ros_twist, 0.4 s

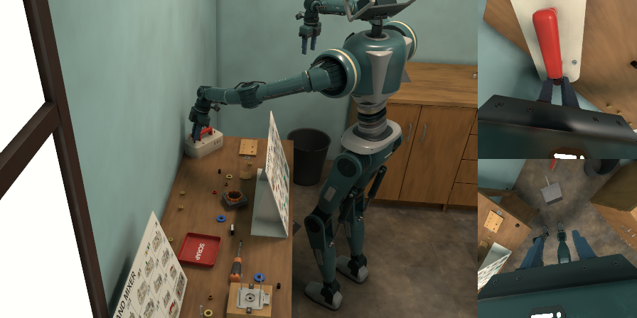R 430 -141 371, 0 -1 -100, 4 -100 1, 56. L 570 449 90, 9 25 -96, -94 33 -1, 17. Base. Camera -878 1694 1275, 57 -60 -56, -72 -70 2

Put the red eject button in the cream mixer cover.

right_twist: {linear: {x: 0.000, y: 0.000, z: 0.000}, angular: {x: 0.00, y: 0.00, z: 0.00}}
right_gripper: {position: 0.056}
left_twist: {linear: {x: 0.000, y: 0.000, z: -0.007}, angular: {x: 0.00, y: 0.00, z: 0.00}}
left_gripper: {position: 0.008}
cmd_vel: {linear: {x: 0.000, y: 0.000}, angular: {z: 0.000}}
